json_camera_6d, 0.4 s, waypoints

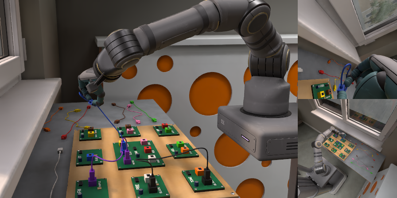R -142 7 826, -4 80 61, -71 -45 54, 5, tips 14 24 92, 16 45 91, 5 38 53. Base. Camera 1133, -1 -98 -22
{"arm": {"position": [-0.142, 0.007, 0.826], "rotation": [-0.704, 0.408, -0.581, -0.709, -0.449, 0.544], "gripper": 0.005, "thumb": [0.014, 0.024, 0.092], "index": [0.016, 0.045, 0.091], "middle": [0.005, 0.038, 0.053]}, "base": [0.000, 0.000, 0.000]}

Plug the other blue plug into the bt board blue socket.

{"arm": {"position": [-0.139, 0.006, 0.793], "rotation": [-0.853, 0.061, -0.518, -0.476, -0.500, 0.724], "gripper": 0.000, "thumb": [0.016, 0.037, 0.086], "index": [0.018, 0.037, 0.086], "middle": [0.005, 0.038, 0.053]}, "base": [0.001, 0.000, 0.000]}
